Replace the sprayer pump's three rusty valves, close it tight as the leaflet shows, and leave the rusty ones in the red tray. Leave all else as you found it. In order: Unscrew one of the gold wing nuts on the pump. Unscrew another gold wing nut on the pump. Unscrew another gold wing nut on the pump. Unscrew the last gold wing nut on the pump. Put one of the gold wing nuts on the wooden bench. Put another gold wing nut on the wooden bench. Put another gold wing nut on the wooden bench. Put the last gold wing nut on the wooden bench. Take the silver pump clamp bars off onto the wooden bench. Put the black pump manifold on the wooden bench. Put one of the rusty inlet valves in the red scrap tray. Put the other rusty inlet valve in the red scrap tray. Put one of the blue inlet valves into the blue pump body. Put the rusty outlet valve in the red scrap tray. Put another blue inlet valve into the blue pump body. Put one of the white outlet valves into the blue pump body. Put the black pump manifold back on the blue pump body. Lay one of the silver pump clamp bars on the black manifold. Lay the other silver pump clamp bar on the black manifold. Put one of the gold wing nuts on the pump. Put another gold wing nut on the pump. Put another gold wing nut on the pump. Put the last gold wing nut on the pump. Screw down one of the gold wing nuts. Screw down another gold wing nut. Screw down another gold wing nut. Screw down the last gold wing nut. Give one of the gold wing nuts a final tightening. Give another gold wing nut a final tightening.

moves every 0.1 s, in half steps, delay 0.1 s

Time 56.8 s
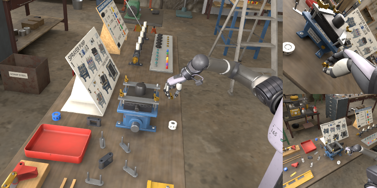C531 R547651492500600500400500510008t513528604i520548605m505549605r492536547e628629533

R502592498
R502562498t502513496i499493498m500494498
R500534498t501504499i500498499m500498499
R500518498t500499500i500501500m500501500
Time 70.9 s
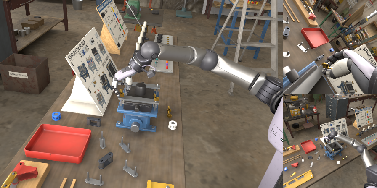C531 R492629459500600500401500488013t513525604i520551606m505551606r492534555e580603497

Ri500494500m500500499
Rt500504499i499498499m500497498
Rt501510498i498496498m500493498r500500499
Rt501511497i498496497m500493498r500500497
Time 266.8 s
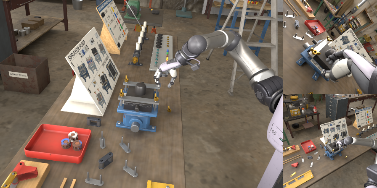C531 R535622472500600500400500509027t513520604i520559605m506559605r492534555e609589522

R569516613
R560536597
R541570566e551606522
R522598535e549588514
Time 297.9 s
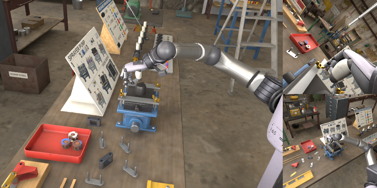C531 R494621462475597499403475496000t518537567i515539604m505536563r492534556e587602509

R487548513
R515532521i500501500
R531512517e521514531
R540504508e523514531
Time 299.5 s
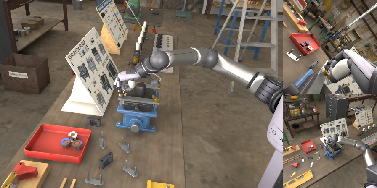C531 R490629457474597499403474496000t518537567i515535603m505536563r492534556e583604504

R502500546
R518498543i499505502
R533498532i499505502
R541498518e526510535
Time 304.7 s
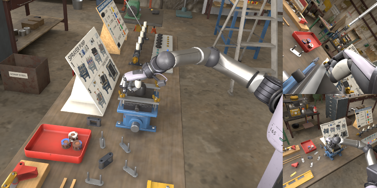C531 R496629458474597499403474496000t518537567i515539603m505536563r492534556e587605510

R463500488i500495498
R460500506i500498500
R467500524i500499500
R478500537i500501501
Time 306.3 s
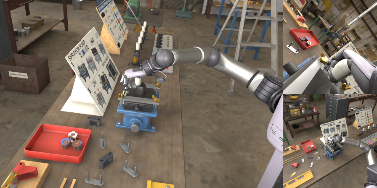C531 R497630464474597499404474496000t518537567i516533601m505536563r492534556e589606512

R507498478i499506503
hold
Ri499505502
hold
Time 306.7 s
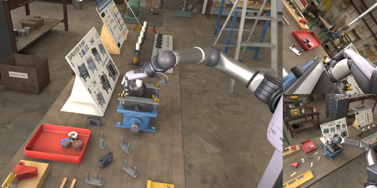C531 R498630461474597499403474496000t518537567i515538604m505536563r492534556e588605511

hold
R500498490
R499498482
R499498482
hold
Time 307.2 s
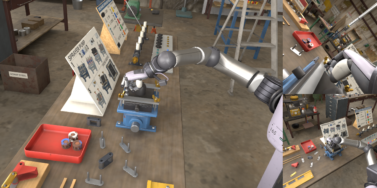C531 R497630460474597499403474496000t518537567i515539604m505536563r492534556e588605511

hold
hold
R498498492e494504494
R493498486e489506487
R487498481
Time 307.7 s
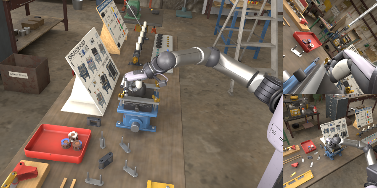C531 R497630458474597499403474496000t518537567i515539604m505536563r492534556e587605510

R483498481
R483498485
R480498489
R480498495
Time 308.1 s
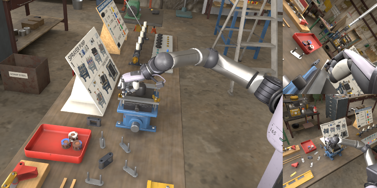C531 R494629456474597499403474496000t518537567i515539604m505536563r492534556e585605507

R480498499
hold
hold
Ri500502501
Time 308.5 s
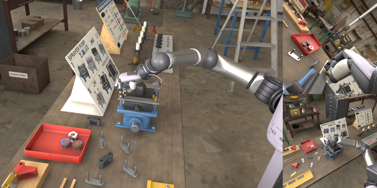C531 R491629456474597499403474496000t518537567i515537604m505536563r492534556e583605505

R498498500
hold
Ri499504501
R498500500i499505502
R494500504i499506502
R490500508i498508503
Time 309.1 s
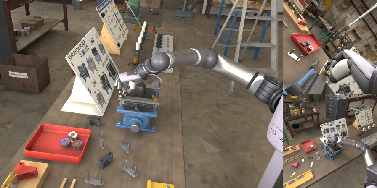C531 R491629456474597499403474496000t518537567i515536603m505536563r492534556e583605504

R485500511i498508503
R483498515i499507502
R487500519i498509503
R489500526
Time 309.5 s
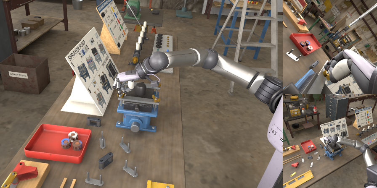C531 R490629456474597499404474496000t518537567i515534602m505536563r492534556e583605504

R495500530
R497500532i498512504
hold
Ri497513504
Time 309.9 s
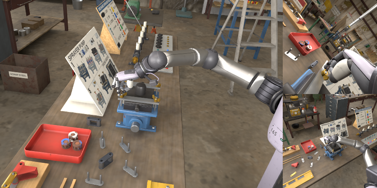C531 R489629458474597499404474495000t518537567i515535603m505536563r492534556e583605505

Ri497514504
R497500524i497514504
Ri497515504
hold
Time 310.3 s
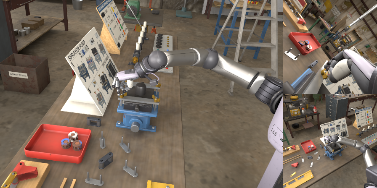C531 R489629458474597498404474495000t518537567i515536603m505536563r492534556e583605505

R497500522i496516504
R497498512i496517504
R500492500i496518504
R500468496i496519504
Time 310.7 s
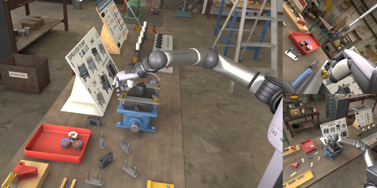C531 R489629458474597499403474495000t518537567i515537604m505536563r492534556e583605505

R500444500
R502442538500508500500e508486506
R510456577500514500500i499502500e523496529
R515478615500522500500i501494499e534508548
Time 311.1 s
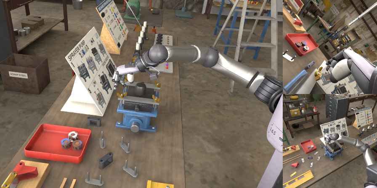C531 R489623461474597499403474498000t518537567i513552607m505536563r492534556e583602504

R514488635500524500500i501492498e542514554
R513494647500526500500i501493498
R514502641500524500500i501495499
R511526605502518500500
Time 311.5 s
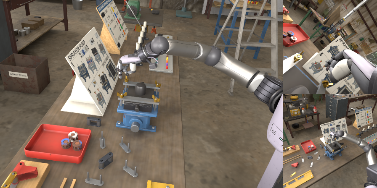C531 R491621482474597502404474510000t518537567i514542605m505536563r492534556e589604511

R509548560
R513548533
R521532525
R533514518
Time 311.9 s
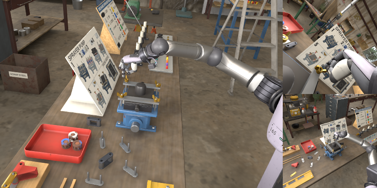C531 R492627493475597504405474515000t518537567i515540604m505536563r492534556e593606517

R542504510
R542500494
R539498480
R528498463
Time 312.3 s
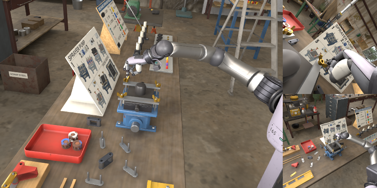C531 R498629494475597505405474515000t518537567i514542605m505536563r492534556e598608521

R514498455i500498499
R496498452i500497499
R482498455
R470498467
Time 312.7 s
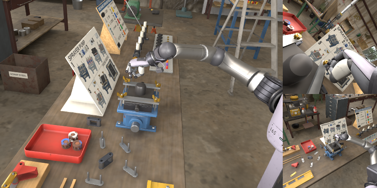C531 R499629489475597504405474516000t518537567i515539604m505536563r492534556e598608521

R461498480
R460500500i500501500
R463500516
R476500533i499504501e494506496
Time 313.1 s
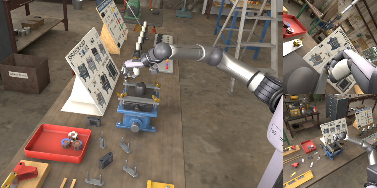C531 R494629486475597504404475515000t518537567i515536603m505536563r492534556e593606517

R488498541i499505502e506510506
R504498544i499506502
R518500543
R532500534i499504501
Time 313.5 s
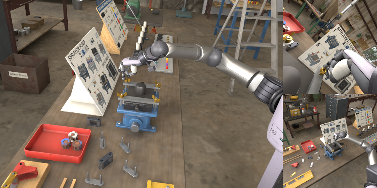C531 R492629491475597504405474515000t518537567i515538604m505536563r492534556e593607516

R541500520i499504501
R544498500i499504501
R541498480
R530498465
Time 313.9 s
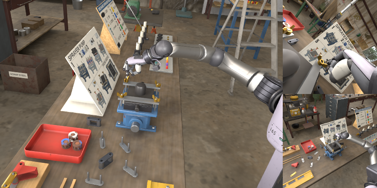C531 R497629494475597504405474515000t518537567i514542605m505536563r492534556e597608520

R518498455
R500498452i500499500
R486498455
R472498465i500499499
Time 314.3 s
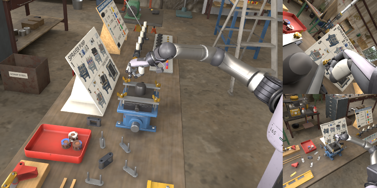C531 R500629489475597505405474516000t518537567i514543605m505536563r492534556e598608521

R463498476i500499499
R469498487i500500499
Ri499505502
R492500500i498506503
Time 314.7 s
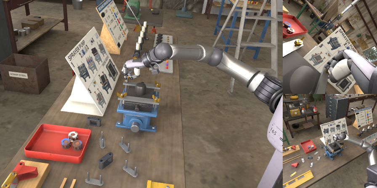C531 R495629485475597504405475515000t518537567i515537603m505536563r492534556e593606517

Ri499503502
Ri499503501
Ri500501500
Ri499502501
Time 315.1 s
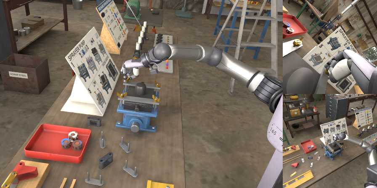C531 R494629486475597504405474515000t518537567i515539604m505536563r492534556e593606516

hold
hold
R500496498i499503501
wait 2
Ri499504501
hold
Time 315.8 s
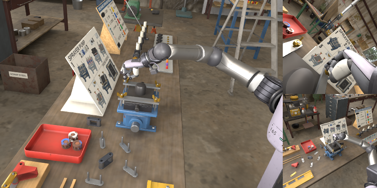C531 R494629485475597504405474515000t518537567i515539604m505536563r492534556e593606516

hold
hold
R492498508
R483500517i499505502
R483500529
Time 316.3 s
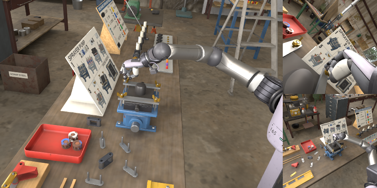C531 R494629486475597504405474515000t518537567i515538604m505536563r492534556e593606516

R488500539
R502500542
R516500543i499505501
R530500533
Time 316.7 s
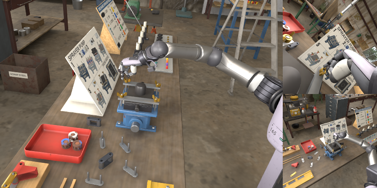C531 R492629491475597504405474515000t518537567i514542605m505536563r492534556e593606516

R541500520i499505501
R544498500i500501500
R541498482i500498500
R532496465i500495499e510510508
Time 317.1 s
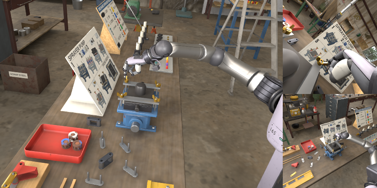C531 R497629495475597505405474516000t518537567i513550607m505536563r492534556e597608520

R520498455i501494499
R504498452
R488498451i501493498
R472498451i501493498
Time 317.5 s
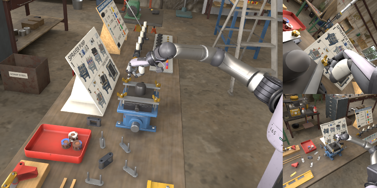C531 R500629491475597505405474517000t518537567i513548607m505536563r492534556e598608521

R460498454i501494498
R455502478i501495499
R458502508i500499500
R470502533i500499500
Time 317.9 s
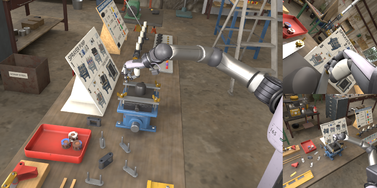C531 R494629485475597505405475515000t518537567i515536603m505536563r492534556e593607517

R482500543
R500498546i500502500
R514498545
R528498537i499503501
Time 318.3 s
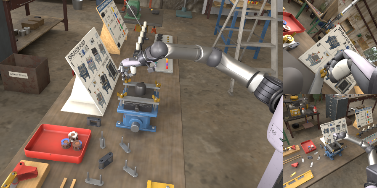C531 R492629491475597504404475515000t518537567i515537603m505536563r492534556e592607516

R539498526i499504501
R546498508
R545498490
R535498472
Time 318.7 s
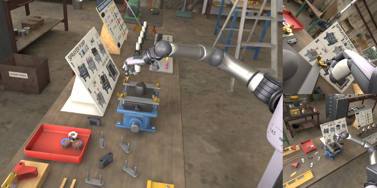C531 R497629495475597504405474515000t518537567i514540605m505536563r492534556e597608520

R522498459
R506498452
R492498452
R478498459
